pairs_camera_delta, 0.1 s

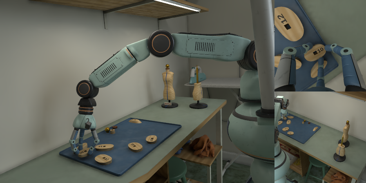R -226 241 870, -8 100 -4, -99 -8 14, 42, tips 0 -32 147, 20 11 144, -26 18 147. Base. Camera 419, -9 -98 -19

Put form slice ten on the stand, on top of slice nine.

position x=+17 y=-35 z=+4 rotation rx=+0.4 ry=+2.1 rz=-0.3 grip=-15 thumb thumb_x=+0 thumb_y=+7 thumb_z=-3 index index_x=+0 index_y=+0 index_z=+0 middle middle_x=+5 middle_y=-10 middle_z=-2
